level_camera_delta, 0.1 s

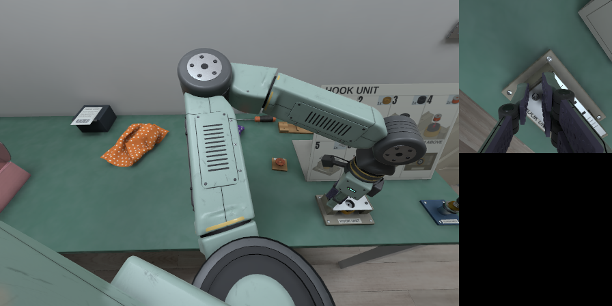R 301 479 226, 0 100 0, 65 0 76, 15. Base. Head 22 50. Camera 1323, 0 77 64, 100 0 0

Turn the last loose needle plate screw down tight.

R500500500500502500485 B500500500 E500500
